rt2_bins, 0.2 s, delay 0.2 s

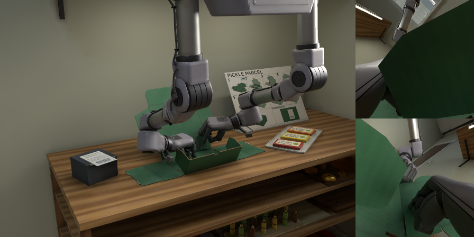R 348 -65 41, 43 44 -79, 15 82 55, 0, tips 21 44 80, 20 46 124, 5 44 74, -11 40 66, -27 37 60. L 297 22 12, 17 -53 -83, 1 84 -54, 0, tips 21 -44 80, 21 -50 125, 5 -43 74, -11 -40 66, -27 -37 60. Base. Camera -748 745 525, 81 -52 -27, -54 -84 -3

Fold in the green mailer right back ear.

0 128 128 128 127 128 128 255 128 128 128 128 129 128 128 128 128 128 128 128 128 128 128 128 128 128 128 128 128 255 128 128 128 128 128 128 128 128 128 128 128 128 128 128 128 128 128 128
